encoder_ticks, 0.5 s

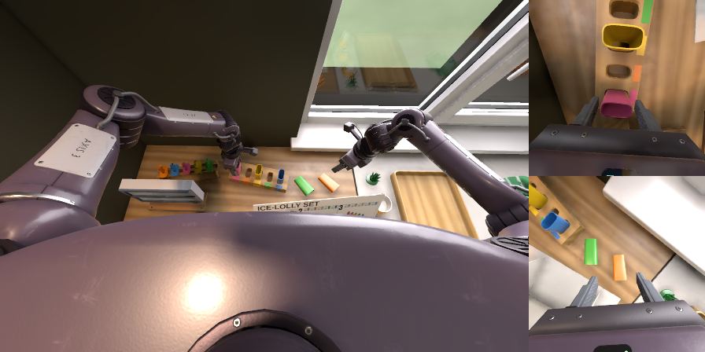R joints 25 56 -40 94 -71 -25 64, 454 -297 194, 13 15 -98, 66 -75 -3, 68. L joints 74 14 -127 64 -46 2 44, 495 123 88, 0 0 -100, -98 22 0, 63. Torso joints 921. Base. Head 0 66. Camera 115 -2 849, 40 0 -92, 0 -100 0
2334,2690,1597,3116,1242,1767,2775,68,2887,2204,605,2772,1519,2070,2544,63,921,0,0,2048,2049,2800

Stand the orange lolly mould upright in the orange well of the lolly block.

2389,2521,1478,2845,1294,1656,2667,68,3002,2267,632,2938,1442,2057,2623,68,921,0,0,2048,2049,2800
